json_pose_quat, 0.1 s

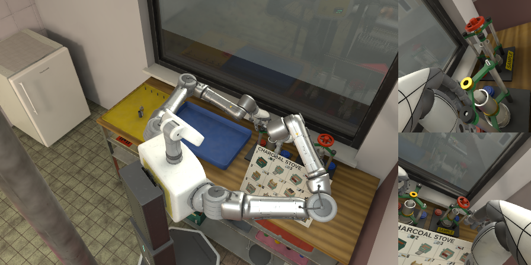R 533 -177 1255, 0 0 -100, 100 0 0, 104, tips 9 -10 133, 25 112 135, 6 113 135, -11 113 131. L 694 105 1037, -1 0 -100, -92 40 1, 31, tips 15 -27 134, 26 -74 136, 7 -74 135, -11 -44 71. Base. Camera -335 -732 2407, 39 55 -74, 81 -58 -1
{"right": {"position": [0.533, -0.177, 1.255], "rotation": [0.000, -0.707, -0.707, 0.001], "gripper": 0.104, "thumb": [0.009, -0.010, 0.133], "index": [0.025, 0.112, 0.135], "middle": [0.006, 0.113, 0.135], "ring": [-0.011, 0.113, 0.131]}, "left": {"position": [0.694, 0.105, 1.037], "rotation": [0.004, 0.547, -0.837, -0.002], "gripper": 0.031, "thumb": [0.015, -0.027, 0.134], "index": [0.026, -0.074, 0.136], "middle": [0.007, -0.074, 0.135], "ring": [-0.011, -0.044, 0.071]}, "base": [0.000, 0.000, 0.000]}

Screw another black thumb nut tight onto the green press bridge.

{"right": {"position": [0.533, -0.178, 1.255], "middle": [0.007, 0.113, 0.135]}, "left": {"position": [0.693, 0.103, 1.038], "rotation": [0.000, 0.722, -0.692, 0.001]}}
